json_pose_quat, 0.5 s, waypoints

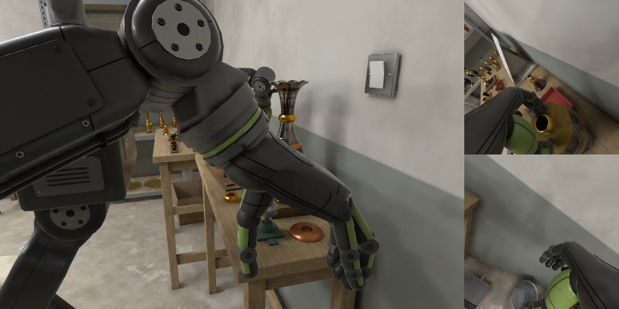R 288 -414 244, 0 0 -100, 99 -17 0, 69, tips 15 5 125, 21 89 126, 4 89 125, -12 90 122, -27 89 109. L 536 369 186, 0 -1 -100, -25 -97 1, 45, tips 15 -17 124, 24 -78 126, 6 -76 125, -10 -41 66, -21 -39 60. Base. Camera 178 -633 429, 22 93 -30, 97 -23 -2
{"right": {"position": [0.288, -0.414, 0.244], "rotation": [0.000, -0.764, -0.646, 0.000], "gripper": 0.069, "thumb": [0.015, 0.005, 0.125], "index": [0.021, 0.089, 0.126], "middle": [0.004, 0.089, 0.125], "ring": [-0.012, 0.090, 0.122], "little": [-0.027, 0.089, 0.109]}, "left": {"position": [0.536, 0.369, 0.186], "rotation": [0.005, 0.992, -0.126, 0.000], "gripper": 0.045, "thumb": [0.015, -0.017, 0.124], "index": [0.024, -0.078, 0.126], "middle": [0.006, -0.076, 0.125], "ring": [-0.010, -0.041, 0.066], "little": [-0.021, -0.039, 0.060]}, "base": [0.000, 0.000, 0.000]}

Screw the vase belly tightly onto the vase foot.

{"right": {"rotation": [0.001, -0.764, -0.646, 0.000], "gripper": 0.070, "little": [-0.028, 0.091, 0.108]}, "left": {"position": [0.535, 0.369, 0.185], "rotation": [0.003, 1.000, 0.000, -0.010], "gripper": 0.044, "index": [0.024, -0.077, 0.126], "middle": [0.006, -0.075, 0.125]}}
